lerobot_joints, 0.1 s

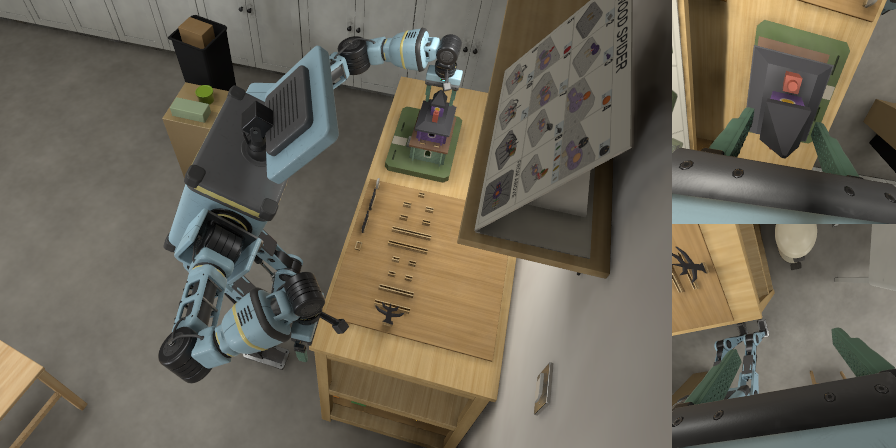R joints 170 77 -113 110 -66 115 -144, 358 -430 385, 1 1 -100, 0 -100 -1, 110. L joints 125 63 -87 67 89 -104 -88, 530 543 274, 0 0 -100, -100 3 0, 70. Torso joints 435. Base. Camera 562 -924 1634, -15 54 -83, 97 25 -1
{"right_j1.pos": 169.8, "right_j2.pos": 77.0, "right_j3.pos": -112.7, "right_j4.pos": 110.2, "right_j5.pos": -66.3, "right_j6.pos": 115.3, "right_j7.pos": -143.8, "right_grip.pos": 100, "left_j1.pos": 124.7, "left_j2.pos": 62.7, "left_j3.pos": -86.6, "left_j4.pos": 66.7, "left_j5.pos": 89.5, "left_j6.pos": -104.3, "left_j7.pos": -87.8, "left_grip.pos": 64, "t1.pos": 435.1, "forward.pos": 0.0, "left.pos": 0.0, "turn_left.pos": 0.0}

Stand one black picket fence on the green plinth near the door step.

{"right_j1.pos": 169.8, "right_j2.pos": 77.0, "right_j3.pos": -112.7, "right_j4.pos": 110.2, "right_j5.pos": -66.3, "right_j6.pos": 115.3, "right_j7.pos": -143.8, "right_grip.pos": 100, "left_j1.pos": 125.1, "left_j2.pos": 62.5, "left_j3.pos": -86.4, "left_j4.pos": 66.4, "left_j5.pos": 89.4, "left_j6.pos": -104.9, "left_j7.pos": -87.9, "left_grip.pos": 64, "t1.pos": 435.1, "forward.pos": 0.0, "left.pos": -0.1, "turn_left.pos": 0.0}
